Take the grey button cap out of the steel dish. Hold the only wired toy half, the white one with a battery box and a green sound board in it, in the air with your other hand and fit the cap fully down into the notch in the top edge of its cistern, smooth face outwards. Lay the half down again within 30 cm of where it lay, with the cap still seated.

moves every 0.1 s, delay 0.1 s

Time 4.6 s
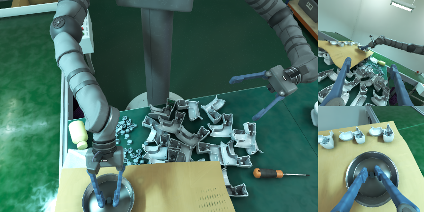C555 R463687292502575434400495492021e426625409 L566655363410508458457476587124e629658474

hold
hold
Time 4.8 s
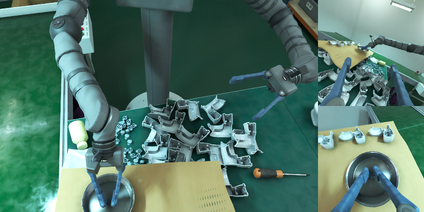C555 R463687292502575434400496492013e426625409 L566655363410508458457476587124e629658474

hold
hold
R500493500 L494502502500502498460
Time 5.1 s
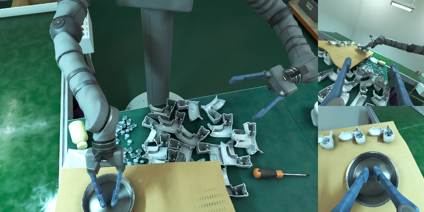C555 R463687292502576434400495492013e426625409 L566655363410508458457476587124e629658474

R500483500 L487505504500504495460
R500469500 L478508506500507492460
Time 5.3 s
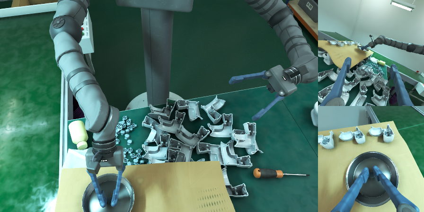C555 R463686292502576434400496492013e425625409 L564656364409509459458477588124e629657473

R500459503 L471511508500510489500
R497460517501497500500 L463513511500513485500
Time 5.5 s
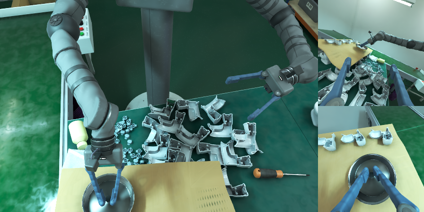C555 R463680292502575434400496492013e423622408 L560657365408514463461479590124e630656471

R492468534501493500500 L455516514500515482500
R486487554501489499500 L448518516500517479500
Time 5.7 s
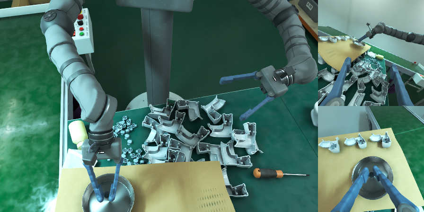C555 R462674296503576435401495490013e416619409 L553660367407522471467483593115e632652467

R482504569501486499500 L444521518500519478460
R481517578502485499500 L442523519500520476460
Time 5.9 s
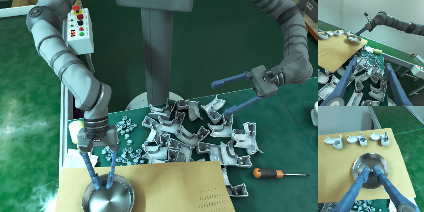C555 R460673305507576435401496484013e403619413 L545663369408533480474486596084e634648460

R480523582502484499500 L441523519500521476460e489488443
R480525584502484498500 L442523519500521475460e479496439
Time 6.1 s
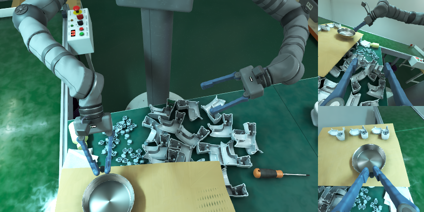C555 R457676317513576436403496476013e391621420 L535666372411544490483489598084e633645452

R480526584502483498500 L441523519500521475460e468502435
R480526584502483498500 L441522519500521475460e460504432
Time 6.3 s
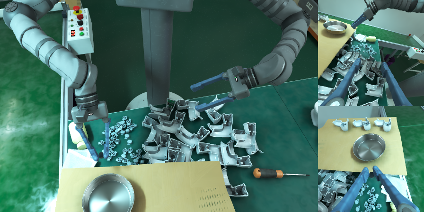C555 R453680330519576438406497467013e380623428 L526670375417556500493490599045e629646442

R480525584503483499500 L440522518500521475500
R480525584503483499500 L441524517500520475500
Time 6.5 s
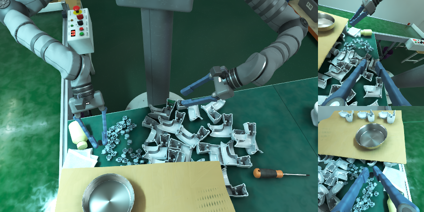C555 R450684343525577441409497459013e372625436 L517674378426566509504490599026e622647432

R480526583502484499500 L442528517499520476500
R481532579502484499500 L448533516499518478500
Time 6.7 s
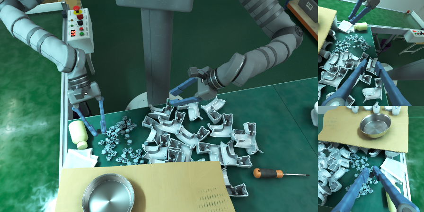C555 R447688356530577444413498451013e364625446 L507678381436575517513489599026e613647421

R483538572502486499500e469503555 L456538514499515482500
R487546554502489499500e481507540 L469541510500510488500
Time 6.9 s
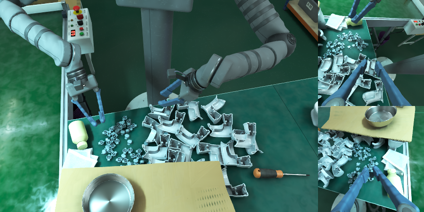C555 R445692365533577446416499446013e361626451 L501682383444580521519488597026e608647416

R492550535501493499500e492513525 L481541507500506493500
R496548518 L490537504
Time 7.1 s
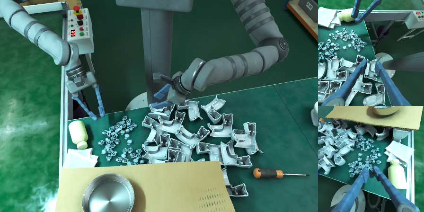C555 R442701375537578449420500441013e357628460 L496690384452584524524486596026e598648410

R499540508 L495531503
R500527503 L497520501
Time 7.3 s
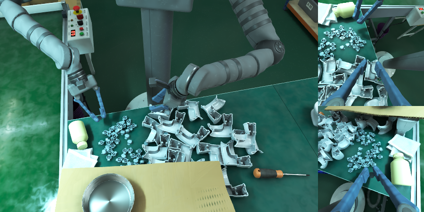C555 R442708376538578450420500440013e357631461 L495695385453585525525486596026e597650411

hold
hold
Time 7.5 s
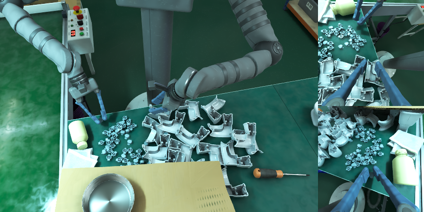C555 R442711377538578450420500440013e358632461 L494698385453585525525486596026e596651411

hold
hold
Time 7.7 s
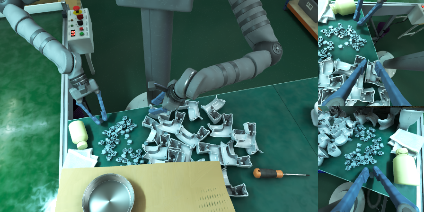C555 R442711377538578450420500440013e358633461 L494698385453585525525486596026e596651411

R499505500
R499510500
R499513500
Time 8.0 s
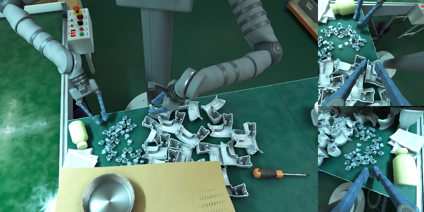C555 R442712377538578450420500440013e358633461 L494698385453585525525486596026e596651411

R500512500
R500508500
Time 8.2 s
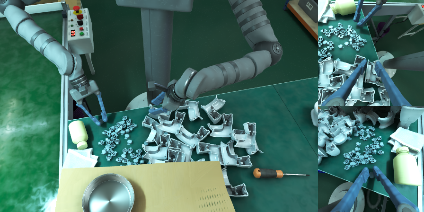C555 R442714377538578450420500440013e359634461 L494698385453585525525486596026e596651411

hold
hold
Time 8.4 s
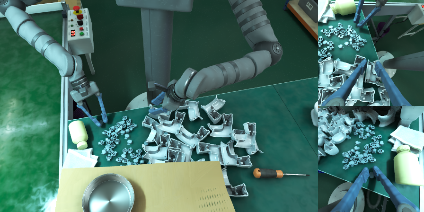C555 R442715377538578450420500440013e359635461 L494698385453585525525486596026e596651411

hold
R500500500500500500510
hold
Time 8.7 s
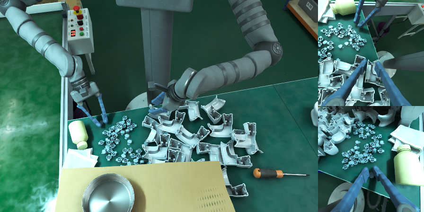C555 R442716377538578450420500440013e359635461 L494698385453585525525486596026e597651411

hold
hold
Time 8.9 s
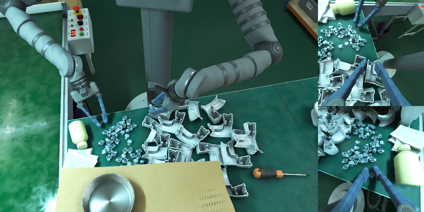C555 R442716377538578450420500440022e359635461 L494698385453585525525486596026e597651411

R500499500
R500495500
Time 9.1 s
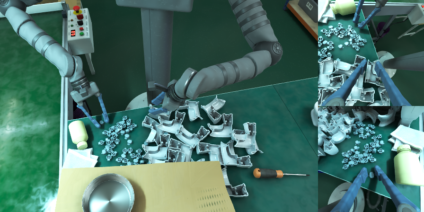C555 R442716377538578450420500440023e359635461 L494698385453585525525486596026e597651411

R500489500
R500485500
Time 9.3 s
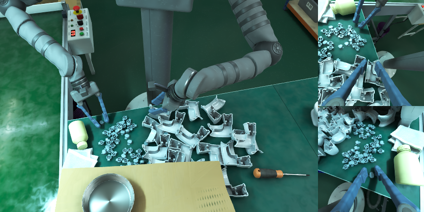C555 R442714377538578450420500440023e359634461 L494698385453585525525486596026e597651411

R500485500500498500500
R501490502501487501500
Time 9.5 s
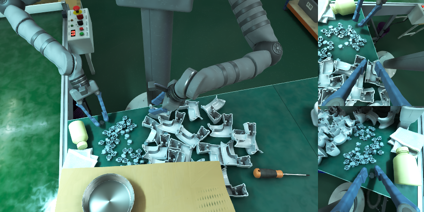C555 R442712377538578450421500439023e358633462 L494698385453585525525486596026e596651411

R502495503501474503500
R502498503501464504500
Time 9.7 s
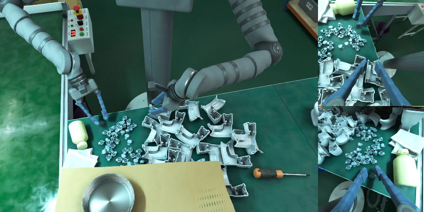C555 R442711377542579455427499431023e358630460 L494698385453585525525486596026e596651411

R503499503500460504500e505467471
R502499503500458504500
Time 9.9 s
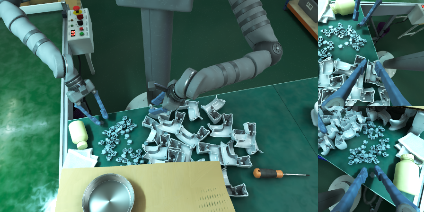C555 R442711378549580465443498418023e358625456 L494698385453585525525486596026e596651411

R502499504500456504500
R503499505501452505500
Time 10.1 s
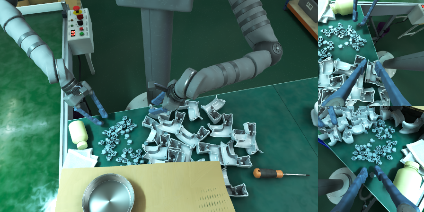C555 R442711378553581476463497407023e360622452 L494698385453585525525486596026e596651411

R504498506501447505500
R504498507501444505500
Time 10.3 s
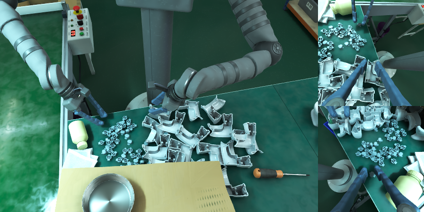C555 R443711379555583491489497401023e363621446 L494698385453585525525486596026e596651411

R503498507501442505500
R501499507501442505500
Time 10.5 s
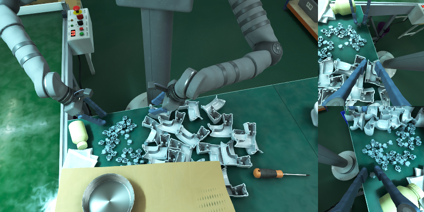C555 R443711380553585508520497402023e368620439 L494698385453585525525486596026e596651411

R501499506501450505500
R500499504501466504500
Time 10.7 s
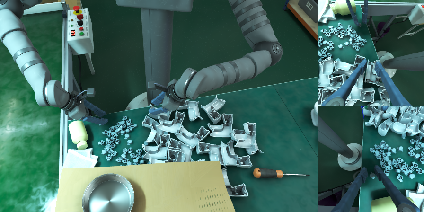C555 R443711381546586523548499412023e375619431 L494698385453585525525486596026e596651411

hold
R499500501
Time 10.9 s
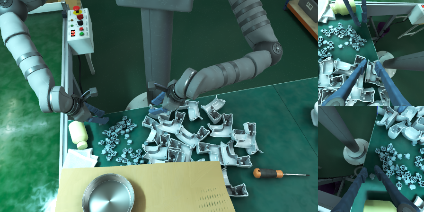C555 R443711382541586530559500419023e379618427 L494698385453585525525486596026e596651411

hold
hold
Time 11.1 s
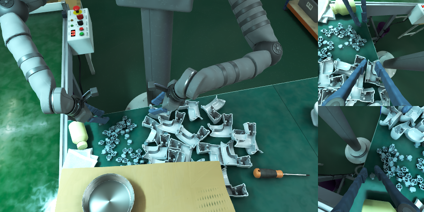C555 R443711382540587530560500420023e380618427 L494698385453585525525486596026e596651411

hold
R500505499500499500500 L499509501500500500497
R499509499500498500500 L498517501
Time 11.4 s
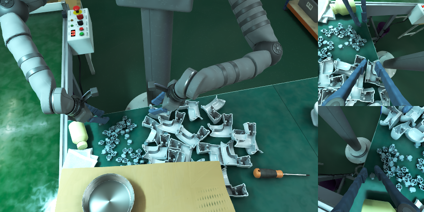C555 R443711382539587531561500421023e380618427 L494698385453585525525486596026e596651411

R499512499 L498524502
R499513500 L499524502
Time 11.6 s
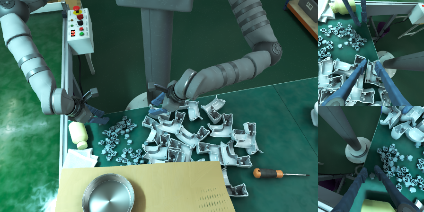C555 R443712381539587531562500421023e381619426 L494701385453585525525486596026e596652412

R500511500 L500521502
R500509500 L500517502
